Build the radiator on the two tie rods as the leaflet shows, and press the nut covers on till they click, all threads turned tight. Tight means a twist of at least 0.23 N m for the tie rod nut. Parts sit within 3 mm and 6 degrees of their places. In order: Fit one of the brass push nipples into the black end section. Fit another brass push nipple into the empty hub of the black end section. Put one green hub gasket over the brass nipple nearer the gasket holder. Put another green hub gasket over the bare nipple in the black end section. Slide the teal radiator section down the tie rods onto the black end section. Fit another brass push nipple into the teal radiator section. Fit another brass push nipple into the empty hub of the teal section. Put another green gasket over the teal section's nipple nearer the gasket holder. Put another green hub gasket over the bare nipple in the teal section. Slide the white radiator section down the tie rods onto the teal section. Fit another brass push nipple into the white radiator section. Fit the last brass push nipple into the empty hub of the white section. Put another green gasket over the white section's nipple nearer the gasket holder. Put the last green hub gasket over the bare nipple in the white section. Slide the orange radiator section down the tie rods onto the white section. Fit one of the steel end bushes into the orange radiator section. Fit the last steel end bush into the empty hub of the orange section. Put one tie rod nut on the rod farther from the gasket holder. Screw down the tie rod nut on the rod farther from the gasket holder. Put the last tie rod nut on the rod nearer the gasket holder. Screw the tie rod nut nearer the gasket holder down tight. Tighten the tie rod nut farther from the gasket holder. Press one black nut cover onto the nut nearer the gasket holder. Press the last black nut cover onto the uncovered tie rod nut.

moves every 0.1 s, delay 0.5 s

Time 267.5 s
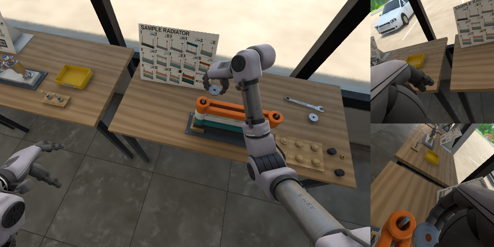C564 R525645358500600500412500547039t515516624i523570625m505569625r488543555l472540551e557633278 L401634280519598506530500405096t515512623i526395624m505394625r484394622l460398603e400635187 E483564

R474503487
R477506489
R487508494
R496509498
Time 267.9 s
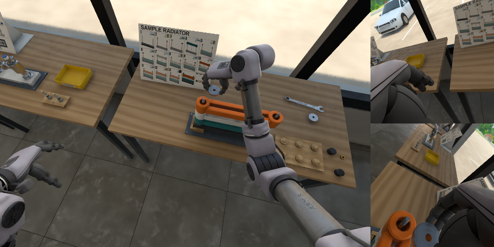C564 R523645357500600500412500547039t515516624i523570625m505569625r488543555l472540551e555633277 L401634280519598506530500405096t515512623i526395624m505394625r484394622l460398603e400635187 E483564

R500509500
R500509500
R500509500
R500509500
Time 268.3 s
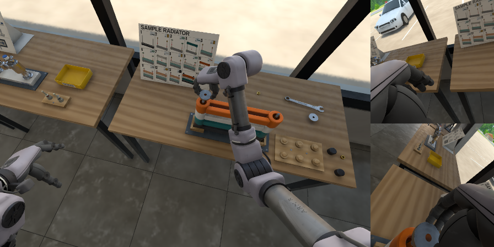C564 R515646353501600500412501548039t515516624i523570625m505569625r488543555l472540551e547635274 L401634280519598506530500405096t515512623i526395624m505394625r484394622l460398603e400635187 E483564

R500508500
R500508500
R500509500
R501508500
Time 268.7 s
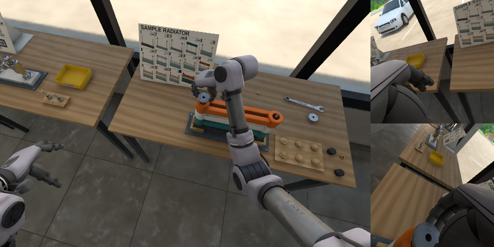C564 R514651352501600500412501547039t515516624i523570625m505569625r488543555l472540551e546636272 L401634280519598506530500405096t515512623i526395624m505394625r484394622l460398603e400635187 E483564

R500505500
R500502500
hold
hold
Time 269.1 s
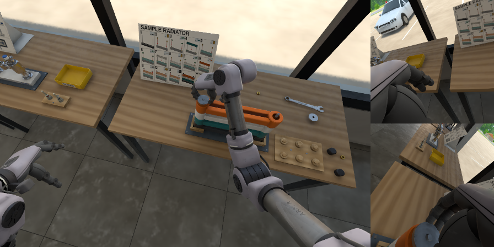C564 R514654352501600500412501547039t515516624i523570625m505569625r488543555l472540551e546637271 L401634280519598506530500405096t515512623i526395624m505394625r484394622l460398603e400635187 E483564

R500501500t500508499i500496499m500497499
Rt501500500i500499500m500499500
Rt500499500i500501500m500501500
R500500500
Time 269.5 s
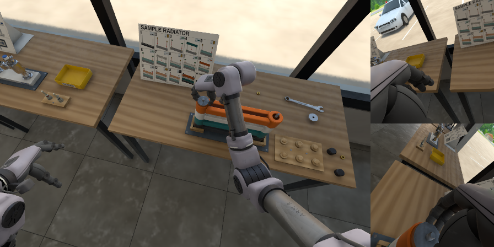C564 R515656352501600500412501547039t515515624i523570625m505569625r488543555l472540551e547638270 L401634280519598506530500405096t515512623i526395624m505394625r484394622l460398603e400635187 E483564

Rt499500500i500501500m500502500
Rt500499500i500502500m500502501
Rt500496500i500505500m500506500r500500501
Rt500495500i501509500m500510500r500498505l500499504
Rt500498500m500509500r500499505
